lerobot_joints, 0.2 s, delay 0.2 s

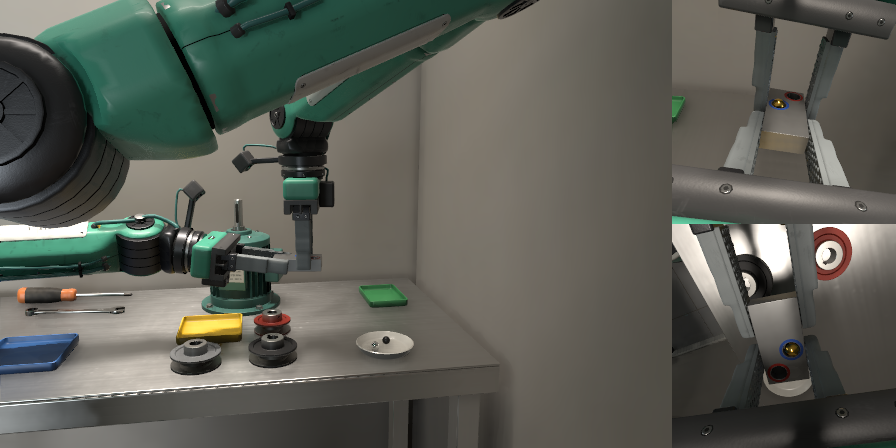R joints -16 115 4 116 107 -69 -52, 455 -475 139, -1 -1 -100, 98 -18 -1, 36. L joints 66 -15 -86 67 -46 20 -70, 461 -440 131, -17 -98 -13, -99 17 0, 36. Torso joints 611. Camera -313 -396 327, 97 -16 -18, -16 -99 0
{"right_j1.pos": -15.8, "right_j2.pos": 115.5, "right_j3.pos": 4.0, "right_j4.pos": 116.0, "right_j5.pos": 107.2, "right_j6.pos": -68.8, "right_j7.pos": -52.4, "right_grip.pos": 33, "left_j1.pos": 66.4, "left_j2.pos": -14.7, "left_j3.pos": -86.3, "left_j4.pos": 67.5, "left_j5.pos": -46.4, "left_j6.pos": 19.7, "left_j7.pos": -69.6, "left_grip.pos": 33, "t1.pos": 610.7}

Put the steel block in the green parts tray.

{"right_j1.pos": -15.7, "right_j2.pos": 115.5, "right_j3.pos": 3.9, "right_j4.pos": 116.2, "right_j5.pos": 107.0, "right_j6.pos": -68.8, "right_j7.pos": -52.2, "right_grip.pos": 0, "left_j1.pos": 66.6, "left_j2.pos": -14.5, "left_j3.pos": -86.5, "left_j4.pos": 67.9, "left_j5.pos": -46.4, "left_j6.pos": 19.5, "left_j7.pos": -69.3, "left_grip.pos": 56, "t1.pos": 610.8}
